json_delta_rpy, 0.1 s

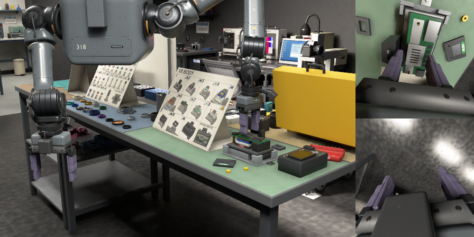R 511 -10 957, 0 0 -100, 0 -100 0, 94. L 85 535 984, 0 1 -100, 73 -68 0, 48. Base. Camera 1501 492 1393, -96 -15 -26, -15 99 -2

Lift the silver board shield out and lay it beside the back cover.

{"left": {"position": {"x": 0.9, "y": 0.1, "z": -4.2}, "rotation": {"roll": 0.0, "pitch": 0.0, "yaw": -0.5}}}
